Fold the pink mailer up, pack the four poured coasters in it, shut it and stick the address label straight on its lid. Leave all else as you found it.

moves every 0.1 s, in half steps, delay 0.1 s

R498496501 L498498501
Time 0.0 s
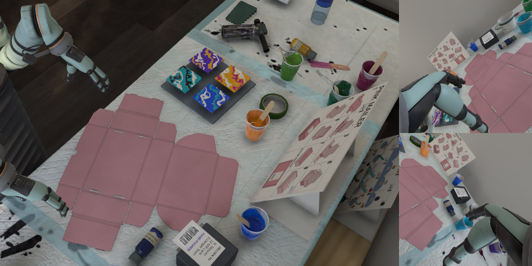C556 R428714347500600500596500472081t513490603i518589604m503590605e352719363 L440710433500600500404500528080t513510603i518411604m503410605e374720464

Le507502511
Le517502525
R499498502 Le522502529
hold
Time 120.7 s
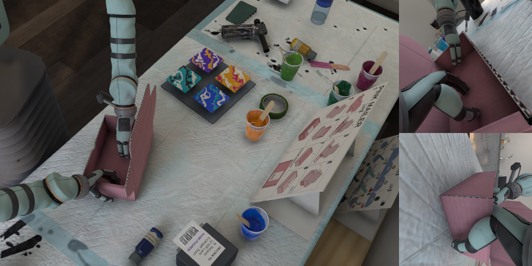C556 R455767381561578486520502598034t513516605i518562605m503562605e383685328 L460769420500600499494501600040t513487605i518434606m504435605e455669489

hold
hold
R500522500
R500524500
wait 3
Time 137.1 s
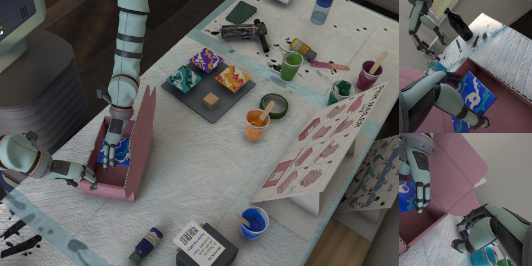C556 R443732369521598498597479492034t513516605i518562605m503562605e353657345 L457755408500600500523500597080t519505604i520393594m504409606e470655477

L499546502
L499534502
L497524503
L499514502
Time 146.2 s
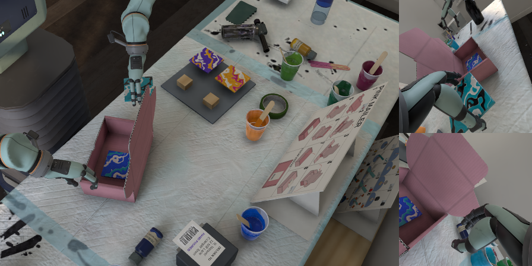C556 R443732370521598498598479492034t513516605i518562605m503562605e353657345 L466745458500600500494500600080t513505604i520392594m503408605e483651534

L459494407500524500500
L471496402500518500500
L480496400498512501500
L488496398498508501500
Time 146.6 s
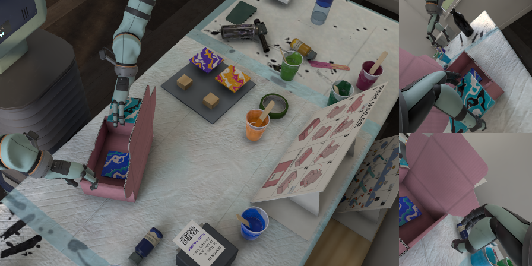C556 R443732369521598498598479492034t513516605i518562605m503562605e353657345 L459745437500600501511499599080t513505604i520392594m503408605e482649510

L490496397498506501500
L490496397498504499500
L492496405498504499500
L495494441
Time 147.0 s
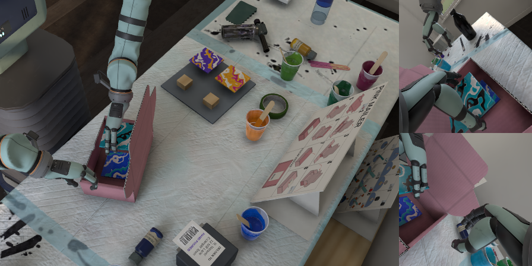C556 R443732369521598498598479492034t513516605i518562605m503562605e352657345 L457746414500600501516499599080t513505604i520392594m503408605e474647486

hold
hold
hold
hold
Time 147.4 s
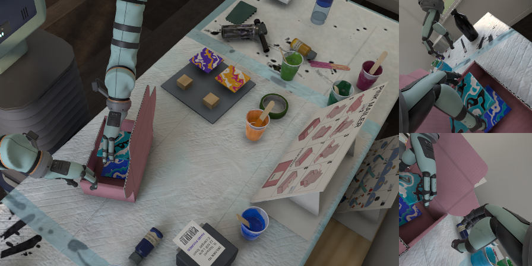C556 R443732369521598498598479492034t513516605i518562605m503562605e353657345 L457745409500600500516500599080t513505604i520392594m503408605e469646479

hold
L498532499
L498564499
L501570502
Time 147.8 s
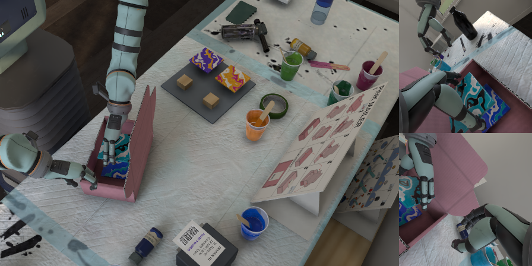C556 R443732369521598498597479492034t513516605i518562605m503562605e352657345 L456751408500600500516499599080t513505604i520392594m503408605e470649479

L501562504
L499548504
L499532502
L499524502
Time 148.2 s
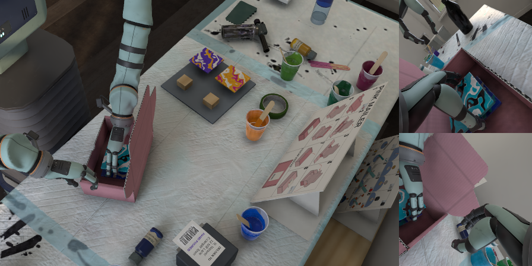C556 R443732369521598498598479492034t513516605i518562605m503562605e353657345 L457763408500600500516500599080t513505604i520393594m503408605e472664478

L499520502
hold
L499500504
Lm501493498
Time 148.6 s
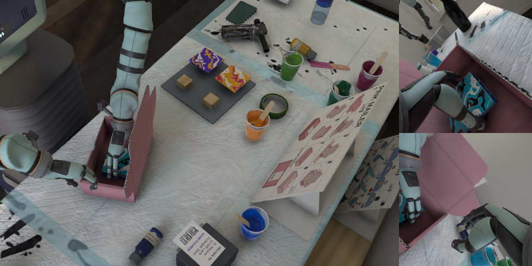C556 R443732369521598498597479492034t513516605i518562605m503562605e352657345 L457767408500600500516500599080t513505604i520392594m503408605e472668479

Lm501490497
Lt501507499m501488497
Lt502516496m500486495
Lt502515496
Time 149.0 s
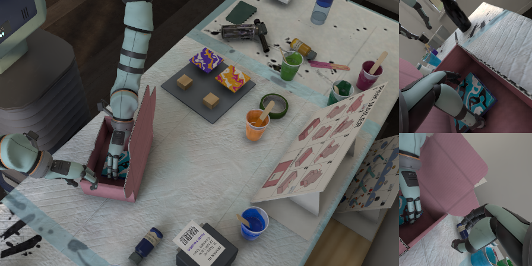C556 R443732369521598498598479492034t513516605i518562605m503562605e352657345 L457767408500600500516500599080t513505604i520392594m504397603e472669479

Lt500505499m499495498
Lt499498501m500501500
hold
Lm500502501
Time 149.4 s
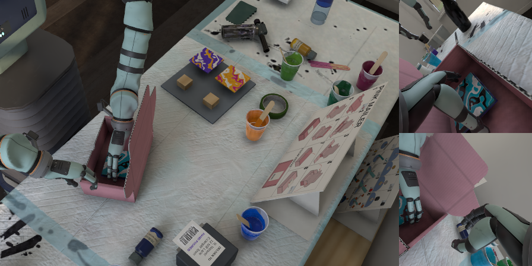C556 R443732369521598498598479492034t513516605i518562605m503562605e352657345 L457767408500600500516500599080t514514602i520392594m503391600e472669479

hold
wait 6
L499480504
L499458504
L499440502
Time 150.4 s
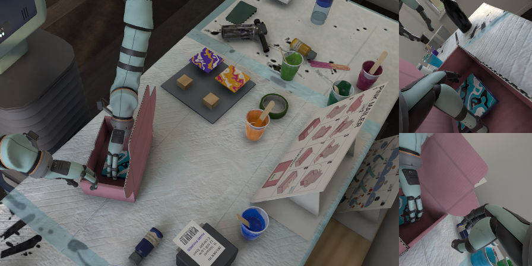C556 R443732369521598498598479492034t513516605i518562605m503562605e352657345 L457764408501600500516500599080t513513602i520392594m503392601e472667479

L499428502
L499422502
L499424502
L499452502
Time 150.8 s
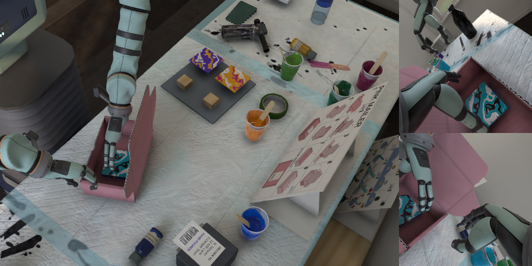C556 R443732369521598498597479492034t513516605i518562605m503562605e352657345 L457749408501600500516500599080t513513602i520392594m503392601e471653479

hold
hold
hold
hold
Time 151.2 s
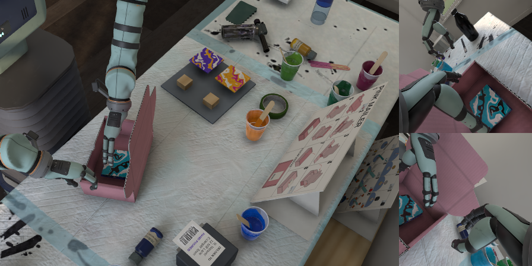C556 R443732369521598498598479492034t513516605i518562605m503562605e353657345 L457745408500600500516500599080t513513602i520392594m503392601e469647479

hold
Le502506501
Le510514508
Le516520514
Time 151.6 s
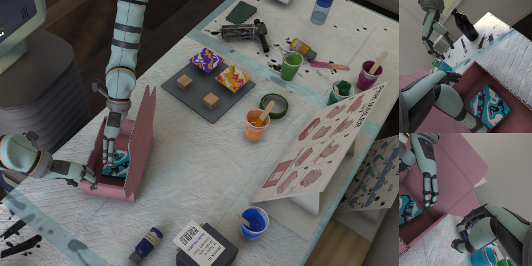C556 R443732369521598498597479492034t513516605i518562605m503562605e352657345 L456745408500600500516500599080t513513602i520392594m503392601e469647480

Le522528521
Le531546533
L497498503e539570546
Le535582549
